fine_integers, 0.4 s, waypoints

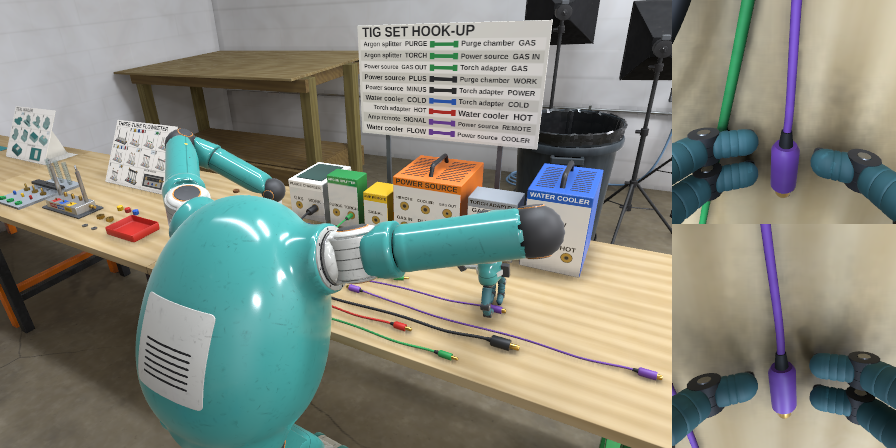R 411 -427 6, 2 -12 -99, 100 4 1, 32, tips 0 -25 130, 12 24 131, -12 24 131. L 384 252 3, 0 12 -99, -100 -3 0, 32, tips 0 26 129, 12 -24 130, -12 -24 130. Base. Camera -609 -658 762, 74 50 -44, 53 -85 -7
41085,-42656,625,21104,21897,-1191,3191,0,-2522,12966,1152,2386,13071,-1151,2372,13055,38435,25232,343,-21936,21210,1323,3223,0,2552,12940,1151,-2383,13020,-1152,-2381,13032,0,0,0

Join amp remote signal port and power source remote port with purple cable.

41153,-42464,424,21107,21906,-1183,1978,0,-1822,12966,1151,1886,13071,-1152,1872,13055,38557,25284,243,-21937,21223,1317,2141,0,1952,12940,1151,-1844,13023,-1152,-1881,13032,2,-1,0
